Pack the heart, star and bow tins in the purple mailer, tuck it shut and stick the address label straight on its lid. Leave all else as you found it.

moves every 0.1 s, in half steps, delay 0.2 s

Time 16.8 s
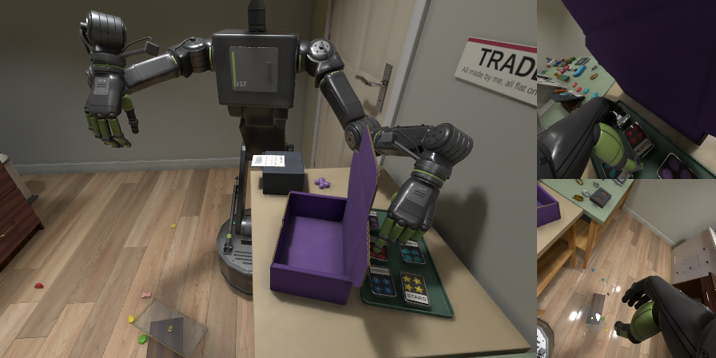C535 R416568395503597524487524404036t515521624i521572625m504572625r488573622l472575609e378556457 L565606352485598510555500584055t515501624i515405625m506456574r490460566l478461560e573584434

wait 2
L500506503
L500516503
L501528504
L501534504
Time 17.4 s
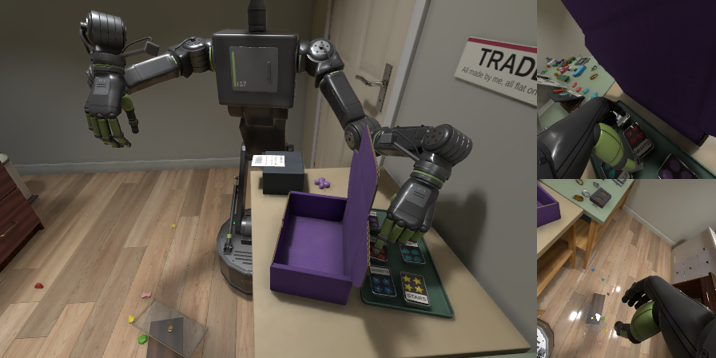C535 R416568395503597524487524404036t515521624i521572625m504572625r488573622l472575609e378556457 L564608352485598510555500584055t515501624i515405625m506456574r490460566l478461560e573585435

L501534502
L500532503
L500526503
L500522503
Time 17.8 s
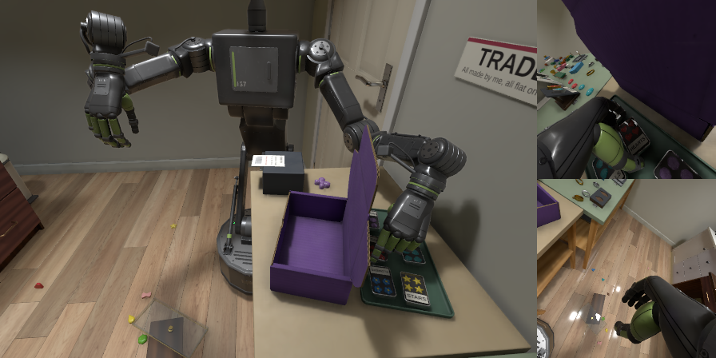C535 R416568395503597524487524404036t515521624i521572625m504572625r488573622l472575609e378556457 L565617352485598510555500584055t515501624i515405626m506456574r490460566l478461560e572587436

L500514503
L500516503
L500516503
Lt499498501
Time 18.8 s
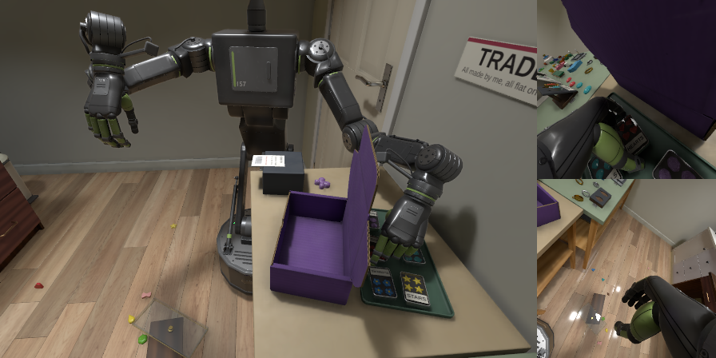C535 R416568395503597524487524404036t515521624i521572625m504572625r488573622l472575609e378556457 L565618351486599510555500584056t516503624i515406625m506456574r490460566l478461560e572587436

Lt499494500i500506500
L500500503t500494500i500506500
Lt500493500i500506500
L498498504t500493500i500506500
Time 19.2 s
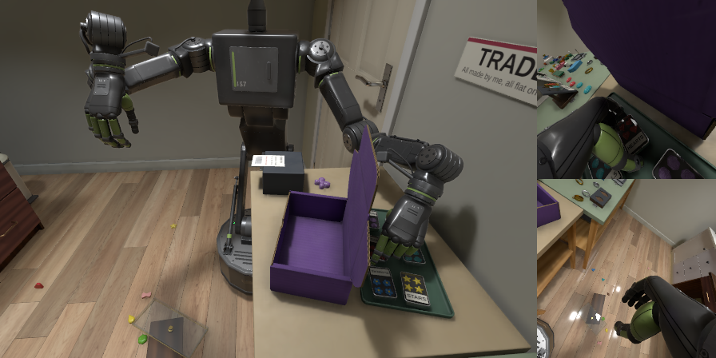C535 R416568395503597524487524404036t515521624i521572625m504572625r488573622l472575609e378556457 L565618352486598510555500584049t515499624i515412625m506456574r490460566l478461560e572588436

L498494504t500493500i500506500
L500484503t500493501i500507500m500500499
L501462502t501487501i501513500m500500497r500500497l501499498
L501438502t501481500i502519499
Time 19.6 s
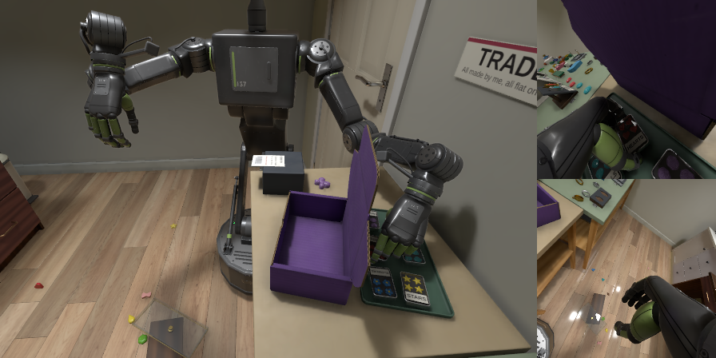C535 R416568395503597524487524404036t515521624i521572625m504572625r488573622l472575609e378556457 L565617352485598510555500584045t515496624i515415625m506456574r490460566l478461560e572588436

L500414503t501481499m500500497r500500497l501499497
L500400503502500499500m500500497r500500497
L500388497t501481499m500500497r500500497l500500498
L499388496500500497500i501518498m500500497r500500497l500500498
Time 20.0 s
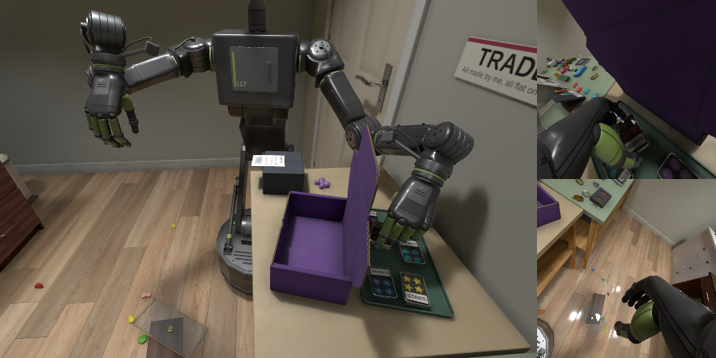C535 R416568395503597524487524404036t515521624i521572625m504572625r488573622l472575609e378556457 L565600352486599510555500584043t515494624i516416626m506456570r490460562l479460556e574582433

L501386494502498496500
L499386493502498496500m500500497r500500497l500499498
L495388491502498496500
L491388489501496494500m500500497r500499497l500499498
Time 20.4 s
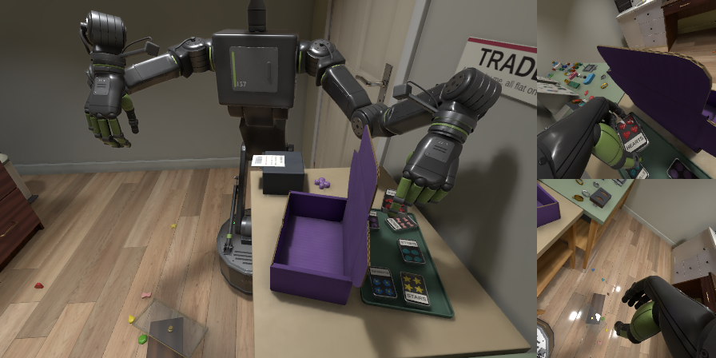C535 R416568395503597524487524404036t515521624i521572625m504572625r488573622l472575609e378556457 L565573349488599511554497584043t515494624i515416626m506456566r490460559l479460554e574567425

L481390490501496494500
L470394491
L451404494496500501500m500499498r499499499l500499499
L435418499493500504500
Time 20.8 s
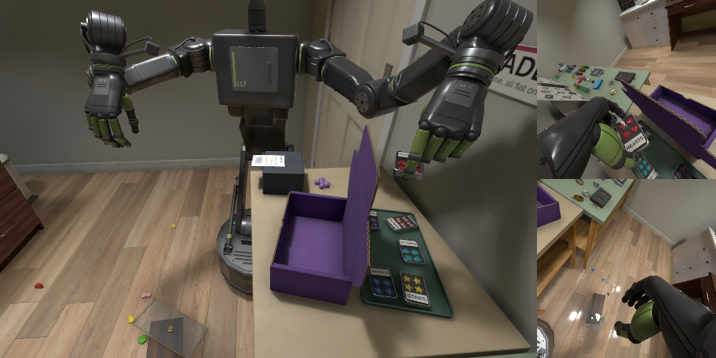C535 R416568395503597524487524404036t515521624i521572625m504572625r488573622l472575609e378556457 L560550346491599511552496585043t515494624i515416626m506456564r490459557l478459552e570547420

L417442506491500508500
L407468509489498509500
L404504506492496506500
L407534503494494502500
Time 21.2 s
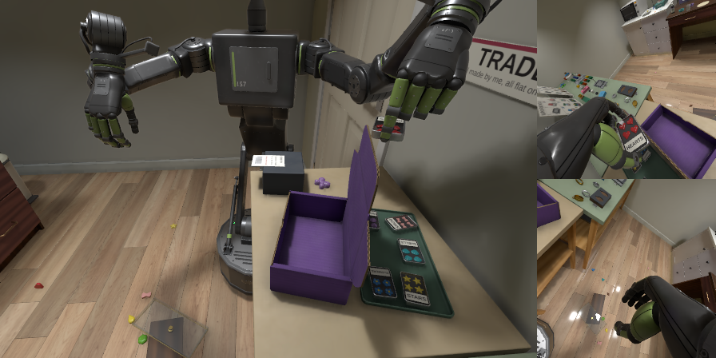C535 R416568395503597524487524404036t515521624i521572625m504572625r488573622l472575609e378556457 L544540347486599505551503586044t515494624i515416626m506455562r490458556l478458551e562544417

L419562499497490497500
L435580496498488494500
L448592493501490494500e482566512
L458600496502490493500e489562514
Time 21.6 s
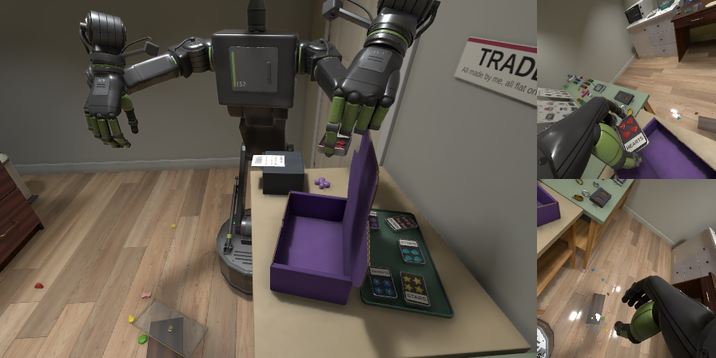C535 R416568395503597524487524404036t515521624i521572625m504572625r488573622l472575609e378556457 L525555345489599501545505589044t515494624i515416626m506455562r490458556l478458551e553558418

L471604496502490493500e492562519
L476606496501492494500
L482606497
L487602497500496497500t503482499r500499500
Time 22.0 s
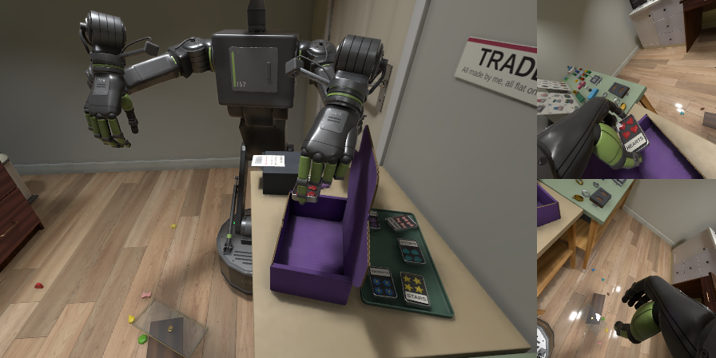C535 R416568395503597524487524404036t515521624i521572625m504572625r488573622l472575609e378556457 L519575344493600502539501592044t515494624i515416626m506455562r490458556l478458551e552572422

L493592501
L497578503e506534521
L500558500e509522514
L503538500500498500500t500482499e505512509
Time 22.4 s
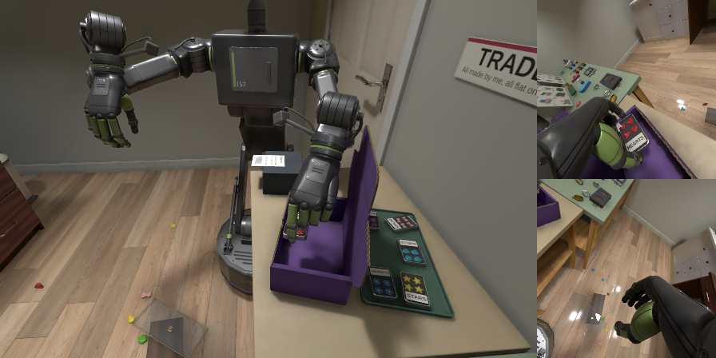C535 R416568395503597524487524404036t515521624i521572625m504572625r488573622l472575609e378556457 L516595344494600502538500593044t517494625i515416625m506455562r490457556l478458551e552583427

L501520502
L501506502499500498500
L500502503
hold
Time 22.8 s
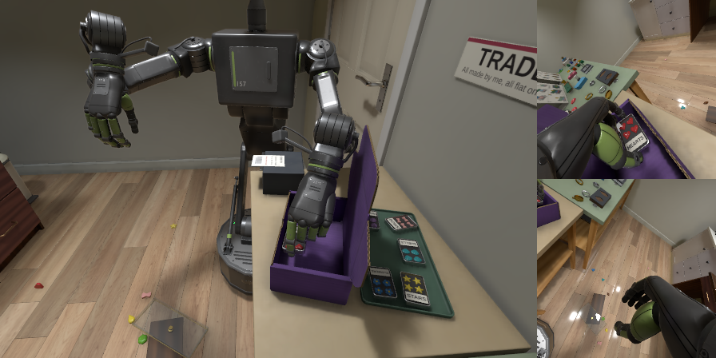C535 R416568395503597524487524404036t515521624i521572625m504572625r488573622l472575609e378556457 L517601343495600502537500593044t516494625i515416625m506455562r490457556l478458551e552585429

hold
L503506503
L504516502
L506530501
L506538501
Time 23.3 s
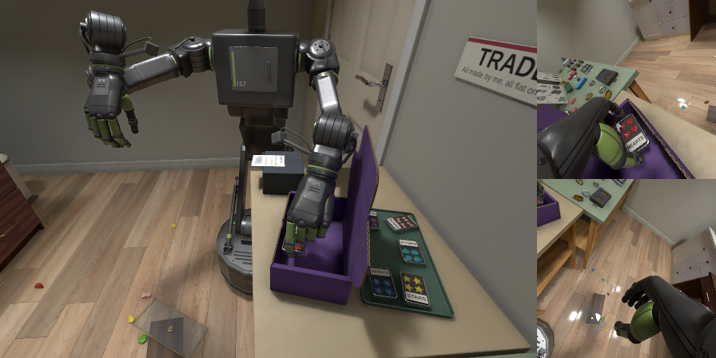C535 R416568395503597524487524404036t515521624i521572625m504572625r488573622l472575609e378556457 L517603344495600502537500593044t516494625i515416625m506455562r490457556l478458551e553586429

L506542501
L504540499
L503534500
L501526502t499482499
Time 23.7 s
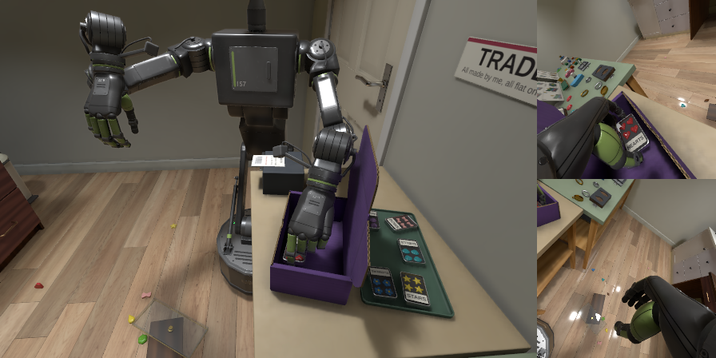C535 R416568395503597524487524404036t515521624i521572625m504572625r488573622l472575609e378556457 L518611343495600502537500593044t516494625i515416625m506455562r490457556l478458551e553589432

L501516502
L500510503
L501504504
hold
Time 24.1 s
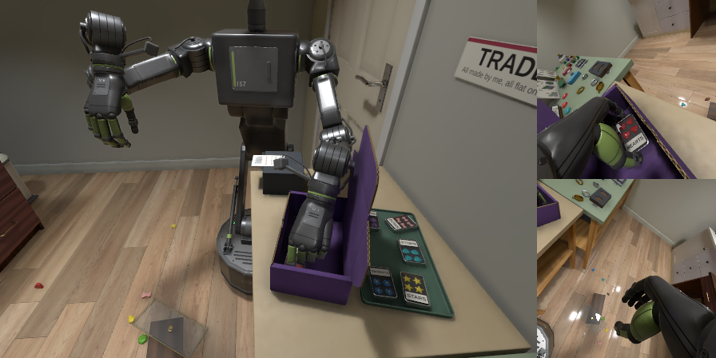C535 R416568395503597524487524404036t515521624i521572625m504572625r488573622l472575609e378556457 L518617343495600502537500593044t515494624i515416625m506455562r490457556l478458551e553590433

hold
L501498502
hold
hold
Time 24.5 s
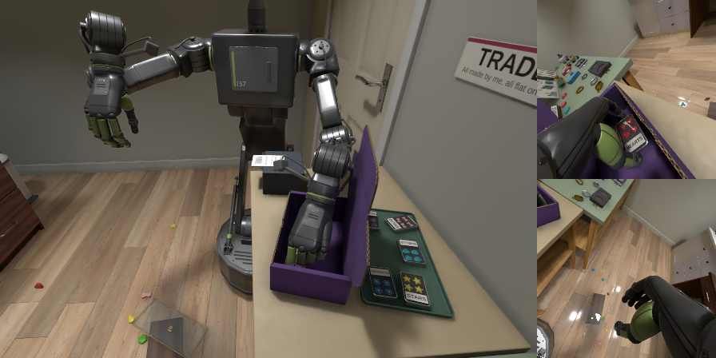C535 R416568395503597524487524404036t515521624i521572625m504572625r488573622l472575609e378556457 L518617343495600502537500593044t515494624i515416625m506455562r490457556l478458551e553590433

Lt501491500i501509500
Lt501500500i500501500
Lt500502500i500498500
Lt500504500i500496500
Lt500505500i500492500m500501503r500501502l500501501
Lm500501507r500501504l501503503
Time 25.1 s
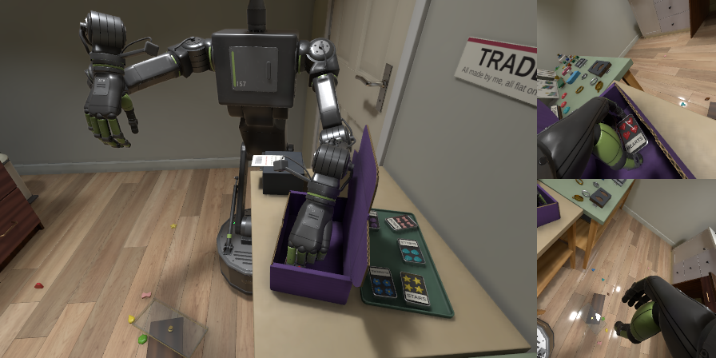C535 R416568395503597524487524404036t515521624i521572625m504572625r488573622l472575609e378556457 L518617343495600502537500593048t515497624i515414626m506455562r490457556l478458551e553590433

Lt500500501i500496500m500502507l500501503
Lt500498500m500501507r500501506l501501505
Lt500498500i500501500m500500505r500501505
Li500501500r500501505l501501504
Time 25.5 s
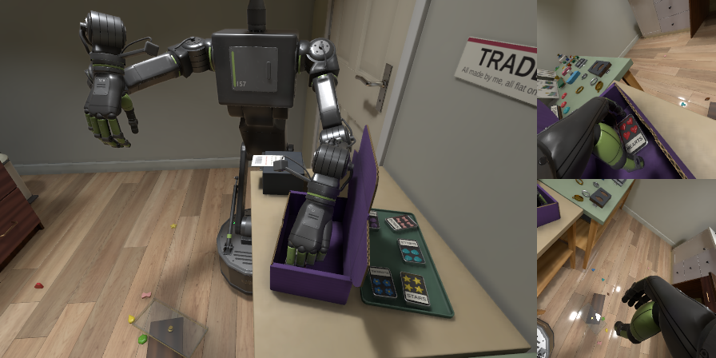C535 R416568395503597524487524404036t515521624i521572625m504572625r488573622l472575609e378556457 L518617343495600502537500593052t515499625i515407626m506457571r490459562l478460556e553590433

Lm500499502r500500502
L501496502r500500502
L501492502r500500501l500500501
L501486502
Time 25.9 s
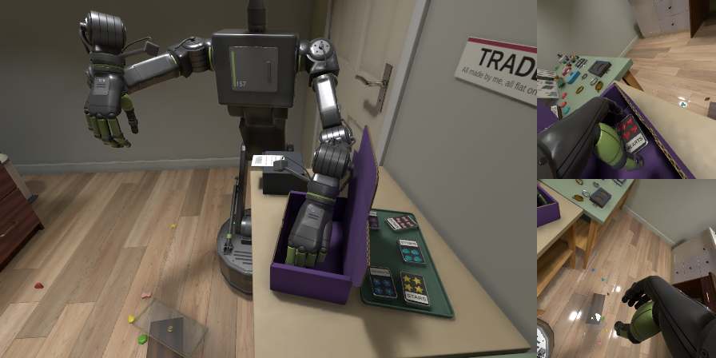C535 R416568395503597524487524404036t515521624i521572625m504572625r488573622l472575609e378556457 L518617343495600502537500593051t515499625i515408626m506456574r490460566l479461559e553590433

L503470503
L503450503
L501428502
L503408503
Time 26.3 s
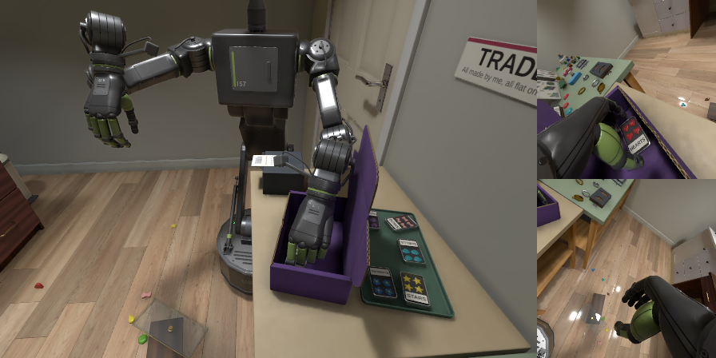C535 R416568395503597524487524404036t515521624i521572625m504572625r488573622l472575609e378556457 L518611343495600502537500593052t515499625i515408626m506456574r490460566l479461560e553588431

L505396503
L507388502502502499500
L510386502
L513386503502502499500
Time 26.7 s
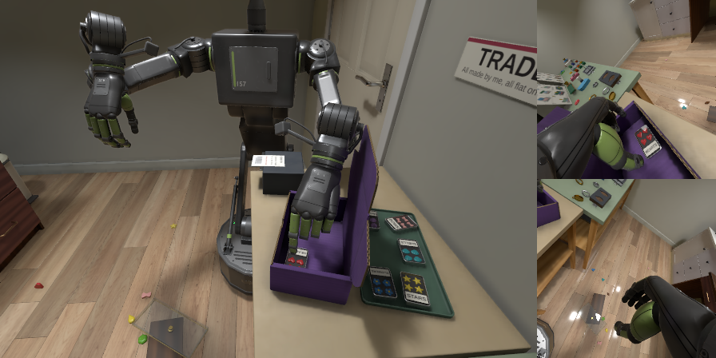C535 R416568395503597524487524404036t515521624i521572625m504572625r488573622l472575609e378556457 L518590343496600502538500593052t515499625i515408626m506456574r490460566l479461560e553579425

L518388503
L524390504502502496500
L529392504503502495500
L537394504502504493500
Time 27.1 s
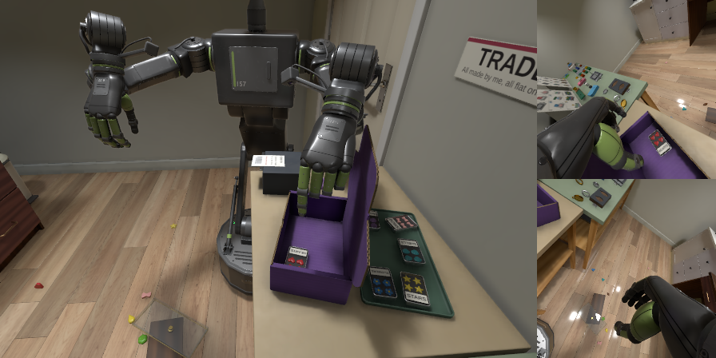C535 R416568395503597524487524404036t515521624i521572625m504572625r488573622l472575609e378556457 L522566343497600503539498592052t515499625i515408626m506456574r490460566l479461560e553564419

L552404504501504492500
L566416505501504492500
L581438504500502490500
L594460501497502487500
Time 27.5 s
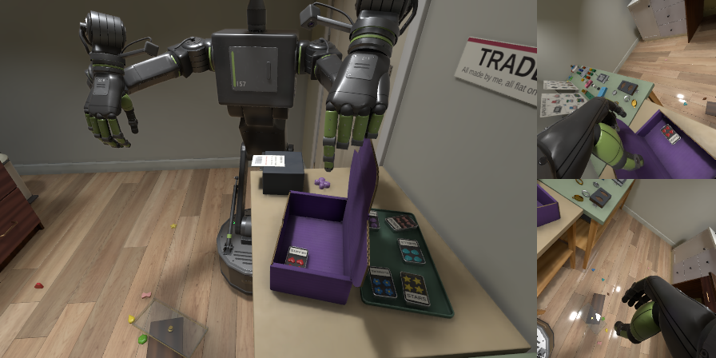C535 R416568395503597524487524404036t515521624i521572625m504572625r488573622l472575609e378556457 L535544344504600505541494591052t515499625i515408626m506456574r490460566l479461560e556546416

L603488496491500486500
L605510492486498486500
L597532483484498487500
L585546472485498491500
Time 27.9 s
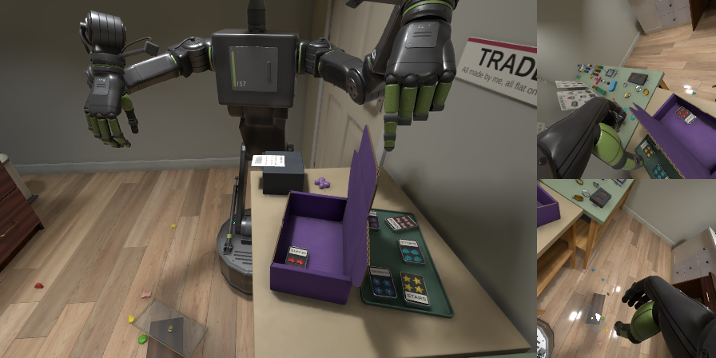C535 R416568395503597524487524404036t515521624i521572625m504572625r488573622l472575609e378556457 L554542342513599499541496591052t515499625i515408626m506456574r490460566l479461560e566543418

L571560463488500494500
L553572454492502496500
L533582455497502500500
L518594462501504502500
